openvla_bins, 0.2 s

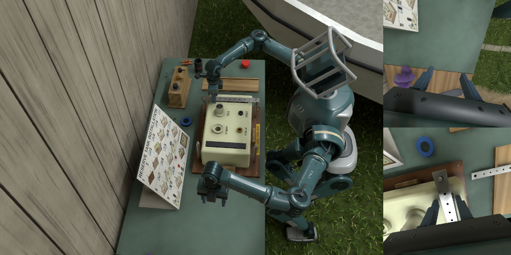R 118 -155 1955, 8 63 78, 12 -78 61, 40. L 85 283 1439, 8 63 77, 97 13 -20, 64. Base. Camera 1593, -8 -62 -78

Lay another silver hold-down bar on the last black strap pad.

129 126 126 128 128 128 93 128 128 128 128 128 128 147 128 128 128
